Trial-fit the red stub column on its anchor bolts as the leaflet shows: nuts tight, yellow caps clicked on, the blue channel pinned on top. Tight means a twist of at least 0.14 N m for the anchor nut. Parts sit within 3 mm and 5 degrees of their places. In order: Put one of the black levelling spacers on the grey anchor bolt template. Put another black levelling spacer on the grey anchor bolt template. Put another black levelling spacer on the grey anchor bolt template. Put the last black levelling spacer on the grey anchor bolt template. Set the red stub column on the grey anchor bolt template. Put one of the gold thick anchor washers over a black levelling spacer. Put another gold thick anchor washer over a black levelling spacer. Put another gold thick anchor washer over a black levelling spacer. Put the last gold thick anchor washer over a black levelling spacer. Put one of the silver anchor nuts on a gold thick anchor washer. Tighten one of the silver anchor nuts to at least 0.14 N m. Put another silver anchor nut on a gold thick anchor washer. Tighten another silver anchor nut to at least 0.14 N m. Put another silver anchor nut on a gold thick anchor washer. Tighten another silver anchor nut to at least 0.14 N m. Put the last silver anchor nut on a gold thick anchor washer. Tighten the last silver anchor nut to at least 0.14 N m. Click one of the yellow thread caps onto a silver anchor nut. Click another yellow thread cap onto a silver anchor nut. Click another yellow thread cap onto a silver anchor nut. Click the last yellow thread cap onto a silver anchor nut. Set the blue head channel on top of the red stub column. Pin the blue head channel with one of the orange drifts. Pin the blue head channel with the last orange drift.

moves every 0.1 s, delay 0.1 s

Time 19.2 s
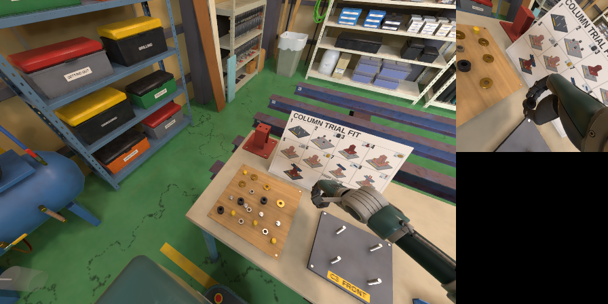C548 R583650324500600501507499600020t516527624i524562626m506562626r490543556l478542551e611587225 E532548

R537490466499504500500
R537492466499504500500
R536492466500504500500
R536494465500504500500
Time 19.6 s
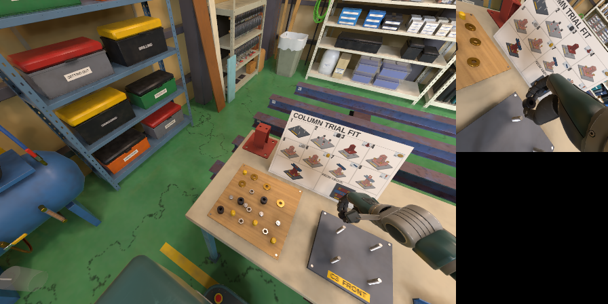C548 R600646309500600501513499599020t516527624i524562626m506562625r490543556l478542551e616579208 E532548

R537496465500504500500
R537499466500503500500
R534505469499503500500
R526515475
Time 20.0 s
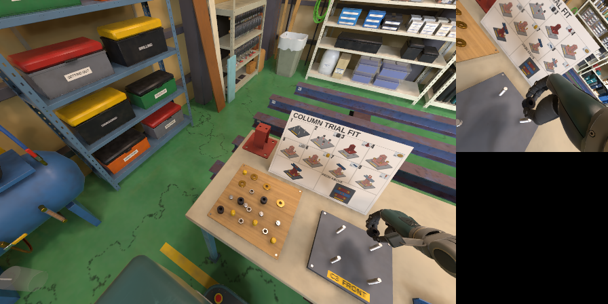C548 R617645295500600501518499598020t516527624i524562626m506562625r490543556l478542551e616571193 E532548

R516517484500501499500
R506509493
R500502498
R498499500
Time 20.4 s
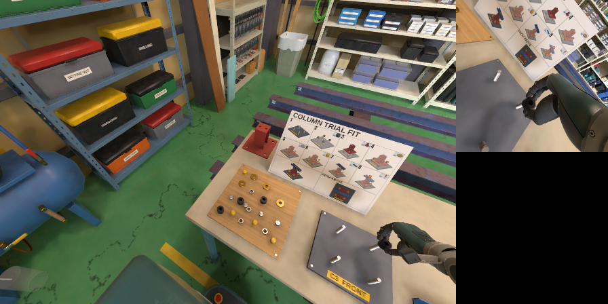C548 R623650289500600501519499598020t516527624i524562626m506562625r490543556l478542551e615570188 E532548

hold
hold
R499500502501500501500
R500501503502500501500
R500502502502500501500
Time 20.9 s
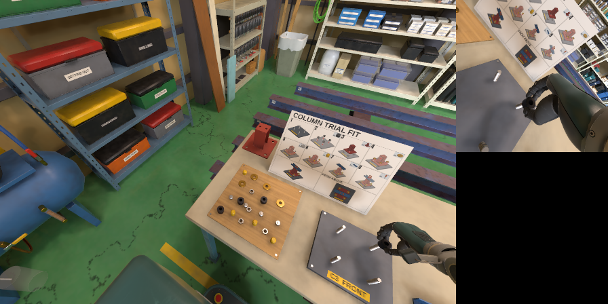C548 R623650289500600501520499598020t516527624i524562626m506562625r490543556l478542551e615570189 E532548

R499502501
R498502500e501498503
R498503500
R498504500
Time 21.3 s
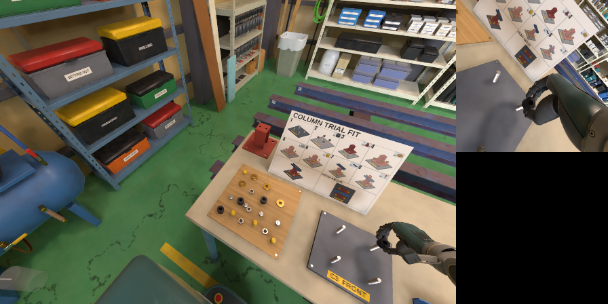C548 R623652290499600503520497598020t516527624i524562626m506562625r490543556l478542551e615570189 E532548

R498507499
R498511499
R498515499
R498516500
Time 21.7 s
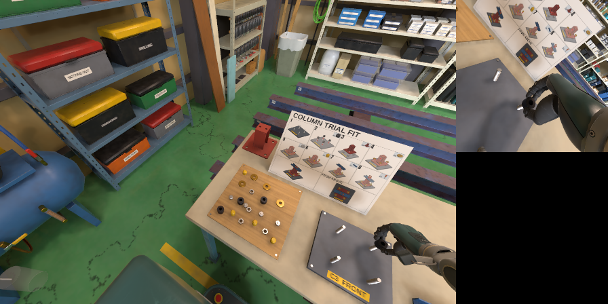C548 R624655290499600503519497598020t516527624i524562626m506562625r490543556l478542551e615572190 E532548

R498516500
R498515499
R498513499
R499510500i498493498
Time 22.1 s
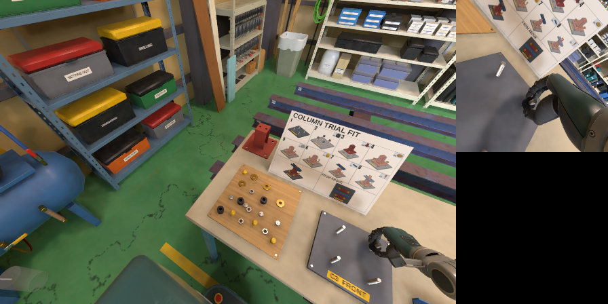C548 R623663290499600503520497598020t516527624i524562626m506562625r490543556l478542551e615575192 E532548

R498508500
hold
hold
R498501499t500508498i499495498m500497498
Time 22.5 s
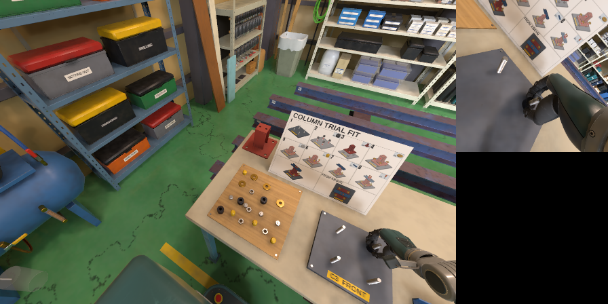C548 R623666290499600503520497598020t516527624i524562626m506561625r490543556l478542551e614577194 E532548

Rt500503500i500498500m500499500
Rt500499500i500501500m500501500
Rt500499500i500501500m500501500
Rt500498500i500502500m500502500
Rt500498500i500502500m500503500
R498499500t500494500i499507500m500508500r500499501l500499501
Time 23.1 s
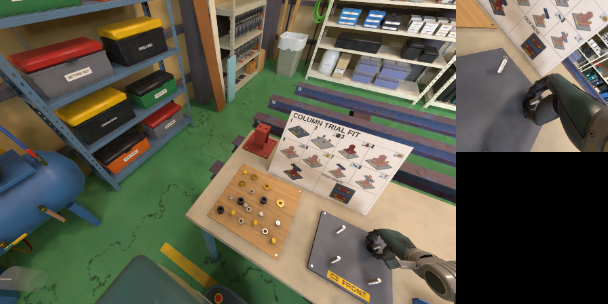C548 R623666290499600503520497598024t515525624i524564626m506564625r490543556l478542551e614577193 E532548

Rt500490500i499513500m500513500r500499502
Rt500493500i500510500m500510500r500498506l501498505
Rt500498500r500499504l501499503
Rr500499507l500499503
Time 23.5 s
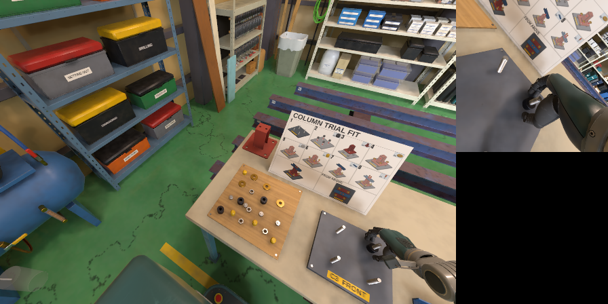C548 R623666290499600503520497598044t515516624i524576626m506576625r490541560l478540554e614577194 E532548

Rr500499505l500499504
Rr500499503
Rr500500502l501500503
hold
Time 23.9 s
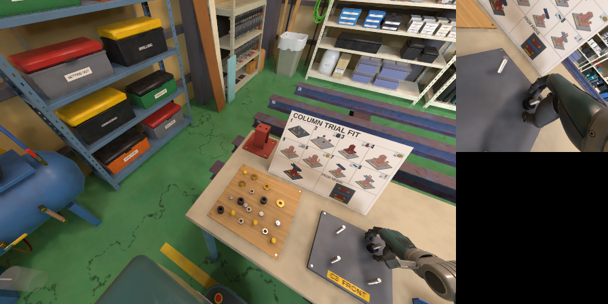C548 R623666290499600503520497598044t515518624i524576626m506576625r490540566l479539559e614577194 E532548

hold
R498479499
R496461501
R483459506
R467469512
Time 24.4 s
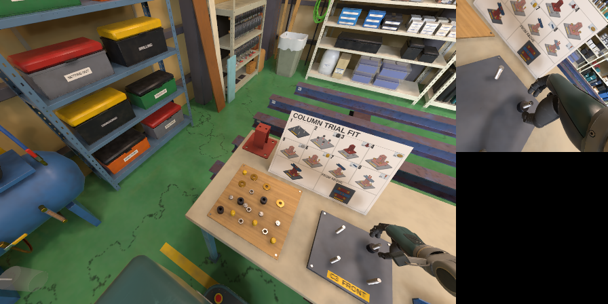C548 R622656291499600503520497598044t515518624i524576626m506576625r490541566l479539559e615573191 E532548

R456480516499499500500
R451489519
R448494520500499500500e501513520
R448496520500499500500e500515524
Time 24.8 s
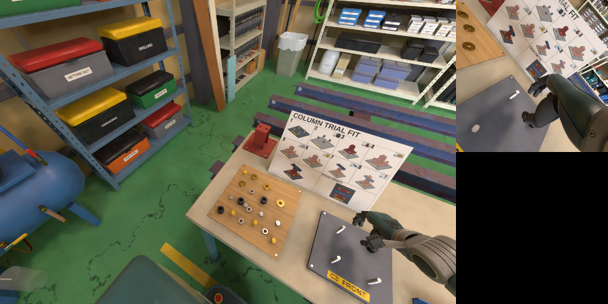C548 R604648298499600502519498598044t515518624i524576626m506576625r490541566l479539559e615575194 E532548

R448497520e498518527
R448498520499499500500
R448499520499498500500
R448499520
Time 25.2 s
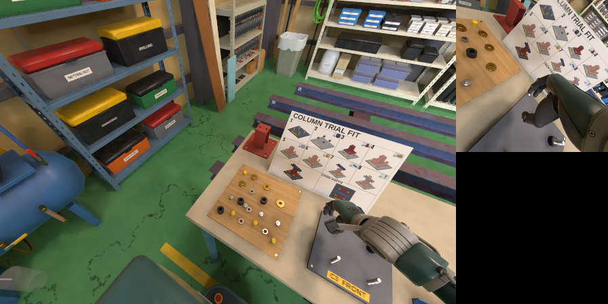C548 R582647306499600502517499598044t515518624i524576626m506576625r490541566l479539559e614583206 E532548

R448500519500499500500
R448501519500498499500e486521539
R448502519e483520542
R448502520500499500500e480519542
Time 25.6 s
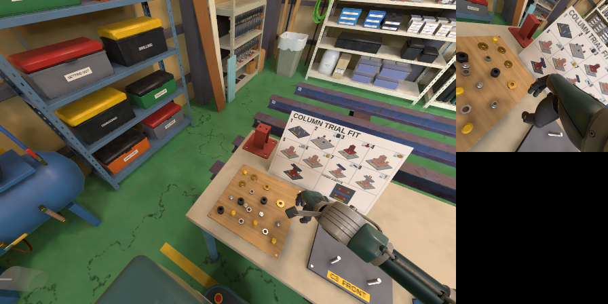C548 R560648315500600501515499599044t515518624i524576626m506576625r490541566l479539559e609593222 E532548

R448503520500499500500
R448504520
R448505519499499500500
R449506519499498500500
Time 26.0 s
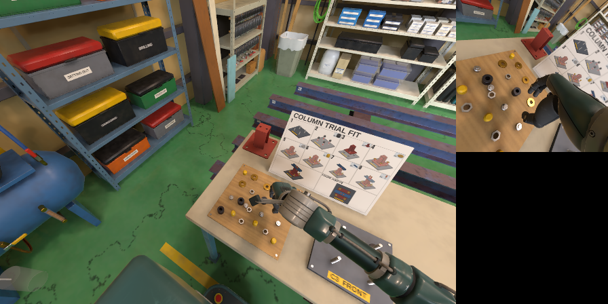C548 R538649323500600501514499599044t515518624i524576626m506576625r490541566l479539559e599602240 E532548

R449509519e465512535
R451512518e464510532
R459517515
R470522510500499500500
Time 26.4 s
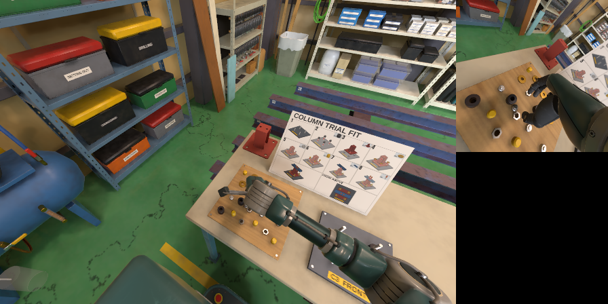C548 R517653331500600500512500599044t515518624i524576626m506576625r490541566l479539559e583608255 E532548

R484516505
hold
R499500499501500500500
hold
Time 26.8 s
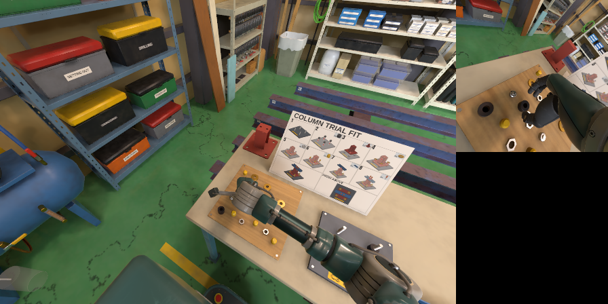C548 R511659334500600500511500599044t515518624i524576626m506576625r490541566l479539559e576611258 E532548

hold
R500508500
R500516500
R499517499
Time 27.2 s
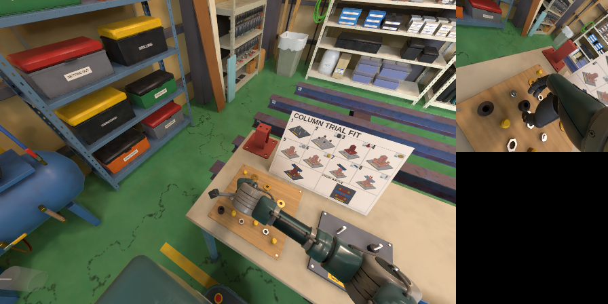C548 R512661333500600500511500599044t515518624i524576626m506576625r490541566l479539559e576611258 E532548

R499513499
R499510499
R499508499
R499504500
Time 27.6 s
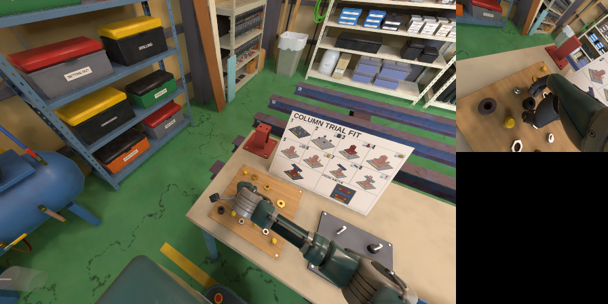C548 R512667333500600500511500599044t515518624i524576626m506576625r490541566l479539559e575614256 E532548

R499501500
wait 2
Rt500505500i500494499m500495500
hold
Ri500494500m500495500
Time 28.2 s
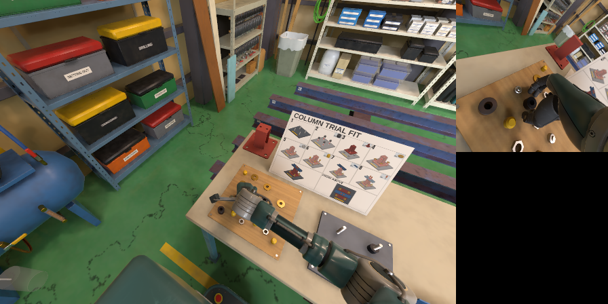C548 R512667333500600500511500599041t515519624i524575626m506575625r490541566l479539559e574614256 E532548

Rt500504500i500496500m500495500
Ri500496500m500495500
Rt499504500i500495500m500495500
Rt499504500i500495500m500495500
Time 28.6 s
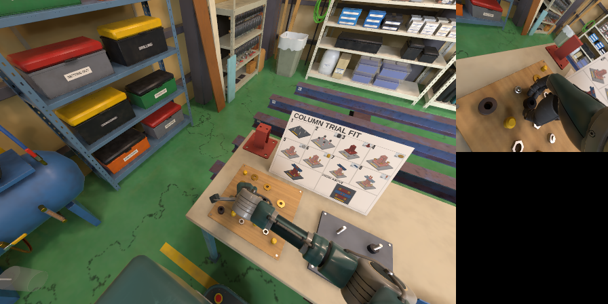C548 R512667333500600500511500599029t516524624i524568625m506568625r490541566l479539559e574614256 E532548

Rt500504500i500495500m500495500
Rt500499500i500495500m500495500
Rt500503499i499499499m500499499
Rt501508498i499498499m500498498r500500498l500500499
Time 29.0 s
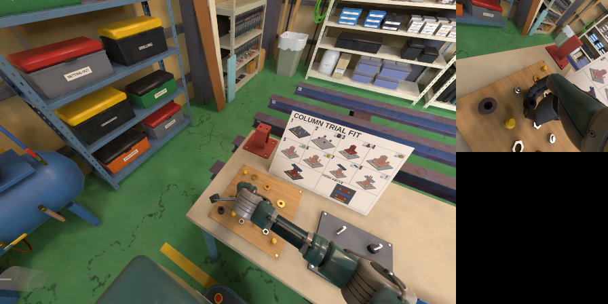C548 R512667333500600500511500599023t515526625i524563626m506564626r490541566l479539559e574614256 E532548

Rt501514497i499498499m500497498r500500497l500500497
Ri499496499
Ri499494498m500495498r500500497l501500497
Rm500494498r499500497
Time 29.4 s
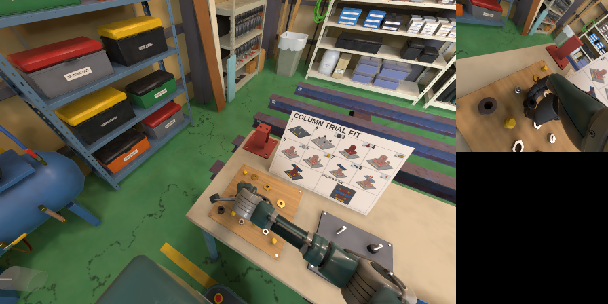C548 R512667333500600500511500599021t515528624i524564625m506564625r491541564l479539557e574614256 E532548

Rl501501498
Rr500500497l500500498
R499496499
R499489499r500501497l500500498e503494505
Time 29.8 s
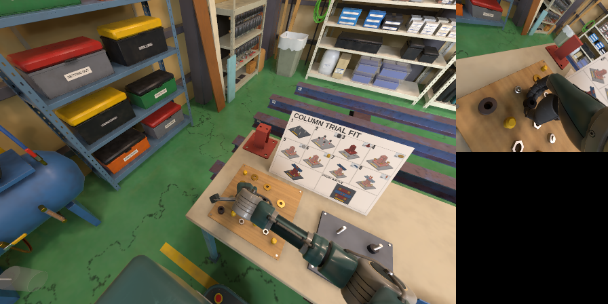C548 R512667333500600500511500599021t515528624i523563625m506564625r490540560l479540554e574614256 E532548

R504482498
R514478495
R527477490500501500500m500495498r500501498l500501499
R539478486
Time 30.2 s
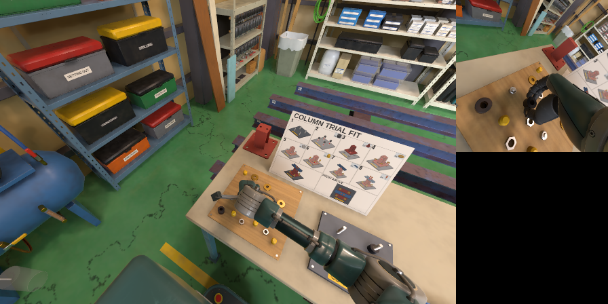C548 R515661332500600500511500599021t515528624i523563625m506564625r490541558l479540552e579611256 E532548

R546481483500501500500e537483476
R549483483500502500500e537481473
R549485483t500511497r499501499l500501499e534481469
R548488483499501500500e531481467
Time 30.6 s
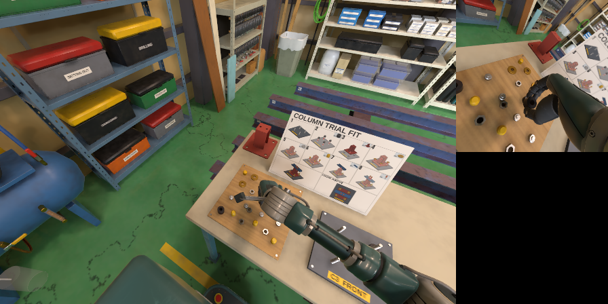C548 R534652326500600501514499599021t515528624i523563625m506564625r490542556l478541551e593605245 E532548

R549489483499502499500e529479465
R549490482500502499500e526478464
R549490482500502500500e524477462
R550492482e520477462
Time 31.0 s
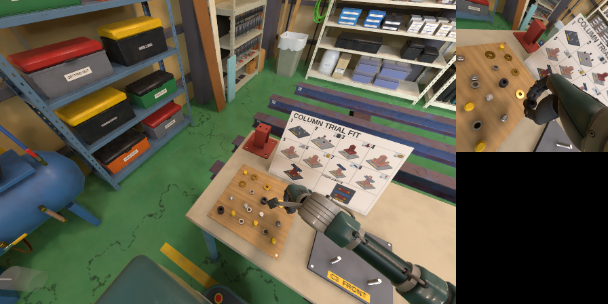C548 R555648319500600501516499599021t514528624i523563625m506564625r490543556l478542551e606596230 E532548

R550492483500501500500e517476462
R550494483500502500500e514476463
R550497482e510477465
R550499482500501500500e507479467
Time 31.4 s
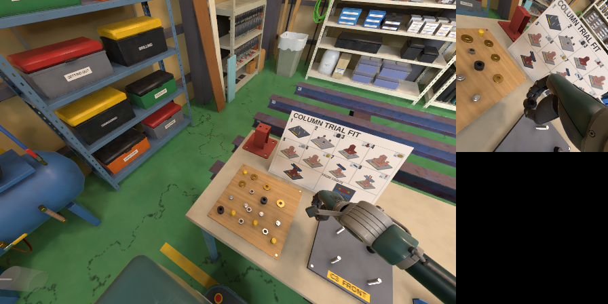C548 R578645311500600500518500598021t514528624i523563625m506564625r490543556l478542551e613586214 E532548

R545505484500501500500e504484473
R535516487e501493483
R521518491500501499500e500498490
R508509496
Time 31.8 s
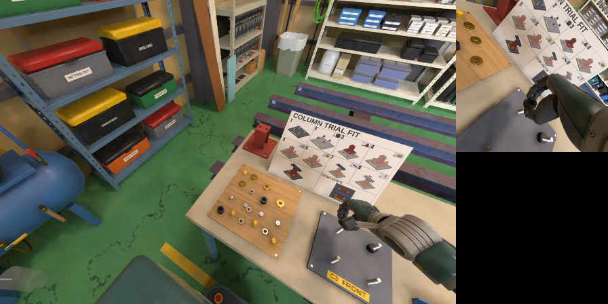C548 R597648305499600500519500598021t514528624i523563625m506564625r490543556l478542551e615579203 E532548

hold
R498499500
hold
R498500499
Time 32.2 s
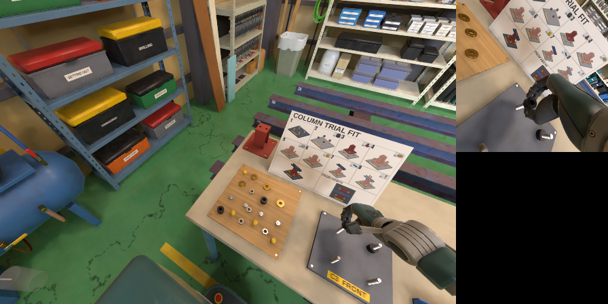C548 R600650304500600500520500598021t514528624i523563625m506564625r490543556l478542551e615579202 E532548

R497502499502500499500
R497504499502500498500
R497504499
R498505500
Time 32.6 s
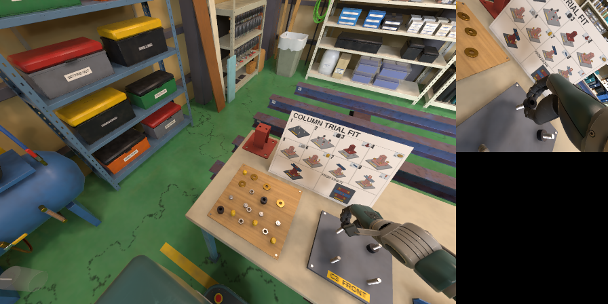C548 R599652304502600502520497598021t514528624i523563625m506564625r490543556l478542551e615580201 E532548

R499506500
R499508500
R498513499
R498516499
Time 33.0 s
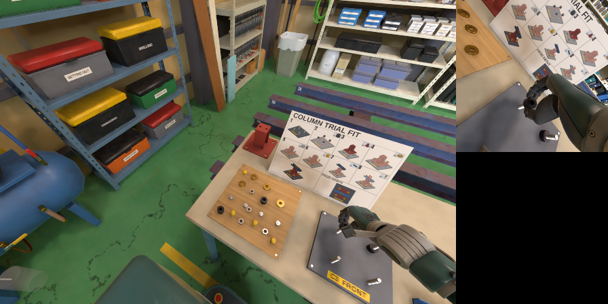C548 R599655304502600502520497598021t514528624i523563625m506564625r490543556l478542551e614581202 E532548

R498516499
R499515500
R499514499
R499512499
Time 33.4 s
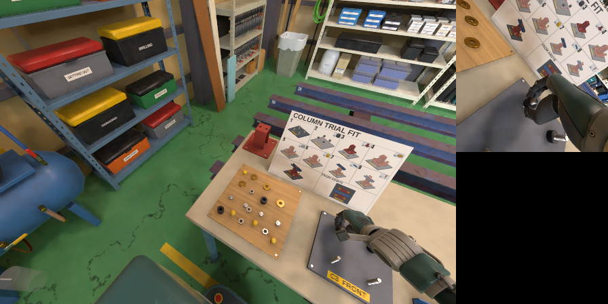C548 R599662304502600502520498598021t514528624i523563625m506564625r490543556l478542551e613585203 E532548

R498509500
R498506500t502511497i500495499
hold
hold
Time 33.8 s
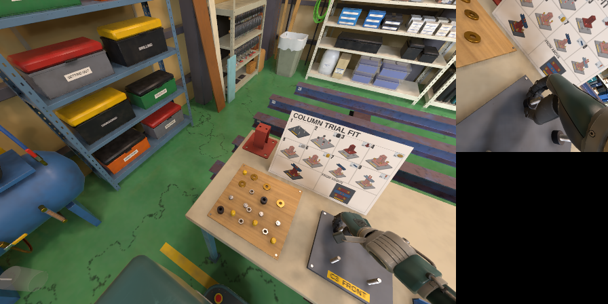C548 R599666304502600502520498598021t514528624i524563625m506564625r490543556l478542551e612587204 E532548

hold
R499500500t501505499i499497499m500497499
Rt499500500i499500500m500499500
Rt500499500i500501500m500501500
Rt500499500i500502500m500502500
Rt500498500i500502500m500503500
Rt500497500i500503500m500503500
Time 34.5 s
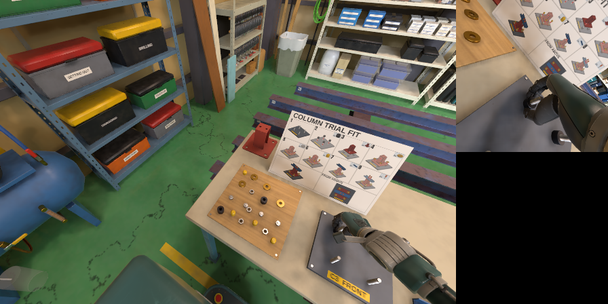C548 R599666304502600502520498598024t515526624i524565625m506566625r490543556l478542551e612587204 E532548

Rt500492500i500509500m500509500r500499504l500499503
Ri500510500m500509500
Rr500498507l501498506
Rl501499503
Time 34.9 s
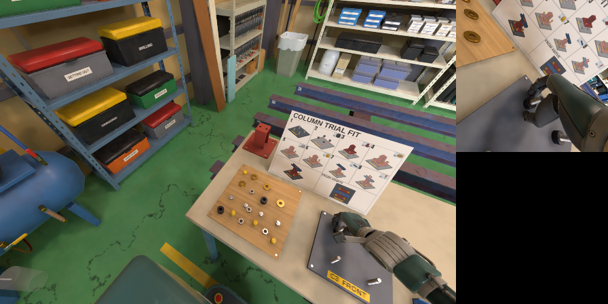C548 R599666304502600502520497598041t515519624i524574625m506575625r490542559l478541553e612587204 E532548

Rr500500504
Rr500500502l500500502
Rr500500502
hold
Rr500500502l501500502
hold
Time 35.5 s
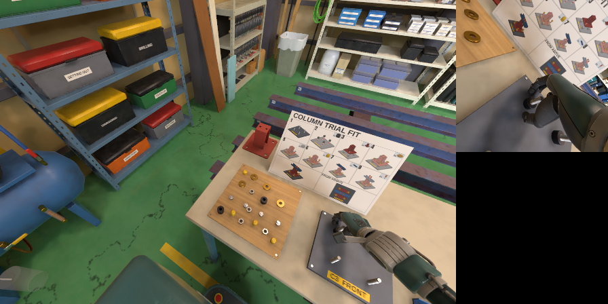C548 R599666304502600502520497598044t515518624i524576625m506576625r490541566l479539559e612587204 E532548

hold
R498479499
R496460500
R482458503
R465468506500499500500
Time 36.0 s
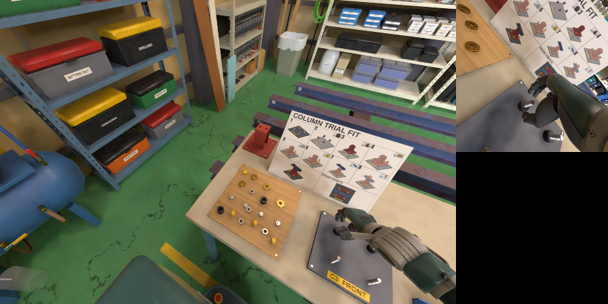C548 R598656304502600502520497598044t515518624i524576625m506576625r490541566l479539559e613584202 E532548

R452480509e499506517
R447489511e497512524
R445494511499499501500
R445496510499498501500
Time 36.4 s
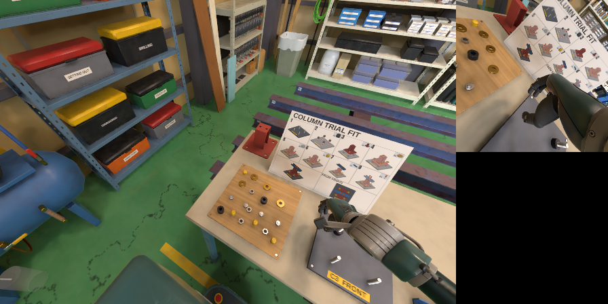C548 R578648308502600502519497598044t515518624i524576625m506576625r490541566l479539559e613586209 E532548

R444497510
R444498510500498500500
R444499510e481521536
R444501510500499500500e478520538
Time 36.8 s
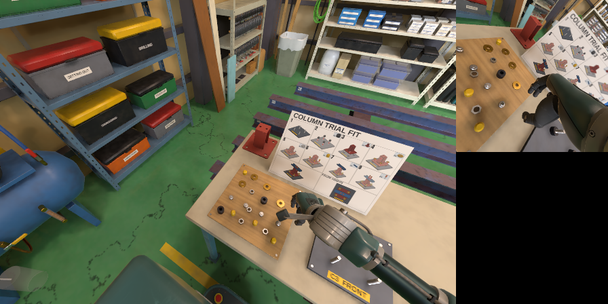C548 R555647312501600502517498599044t515518624i524576625m506576625r490541566l479539559e607596223 E532548

R444501510499498500500
R445502510
R445503510500499500500
R444504510500498501500e465516534
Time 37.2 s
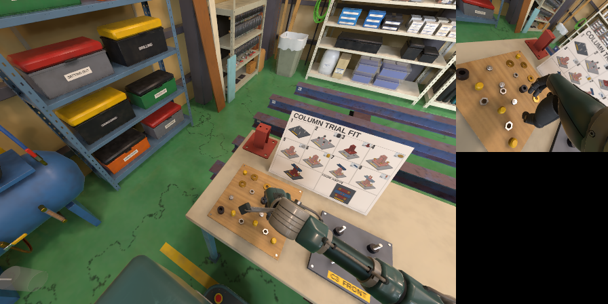C548 R531647316501600501515499599044t515518624i524576625m506576625r490541566l479539559e596605239 E532548

R445505510e463513533
R446506510500499500500e460512530
R445508510500499500500e457512527
R447511509500499500500e458511523
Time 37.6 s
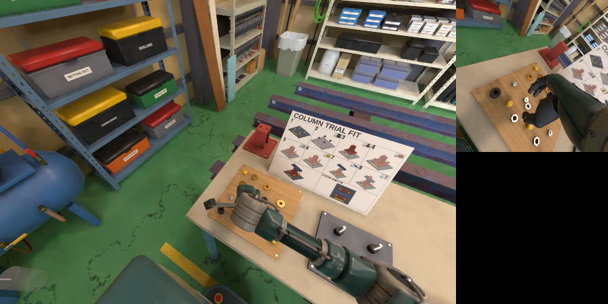C548 R508650321500600501513499599044t515518624i524576625m506576625r490541566l479539559e580612254 E532548

R457519507500499500500e464510514
R468523505e473509506
R483516502
hold
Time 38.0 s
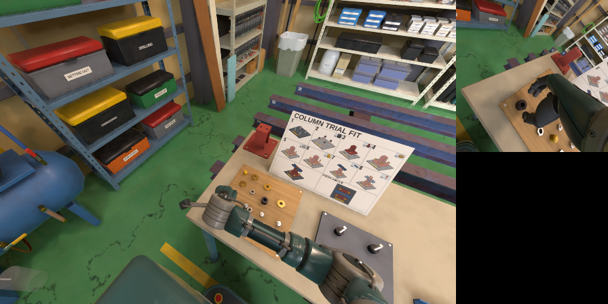C548 R491658324500600500512500599044t515518624i524576625m506576625r490541566l479539559e564616260 E532548

R500501499
R500500499
hold
hold
R499508500
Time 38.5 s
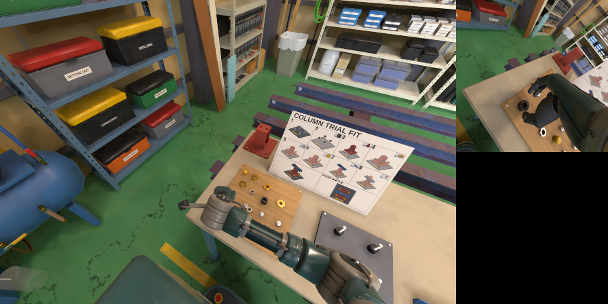C548 R491658324500600500512500599044t515518624i524576625m506576625r490541566l479539559e563617260 E532548

R500516500500499500500
R500517499
R500513499
R499510499
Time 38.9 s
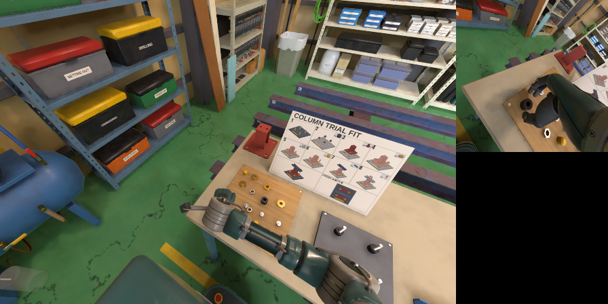C548 R491664324500600500511500599044t515518624i524576625m506576625r490541566l479539559e562618259 E532548

R499508500
R499505500
hold
hold
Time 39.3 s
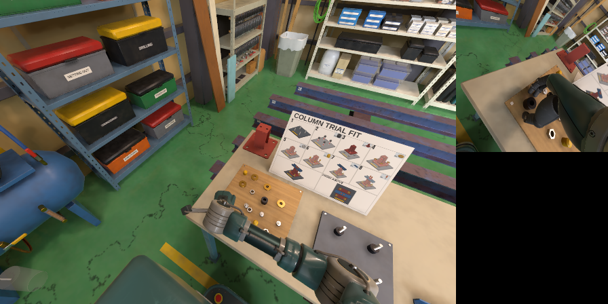C548 R491667324500600500511500599044t515518624i524576625m506576625r490541566l479539559e562619258 E532548

hold
Rt500505500i500495500m500495500
hold
Ri500495500m500495500
Rt500504500i500495500m500495500
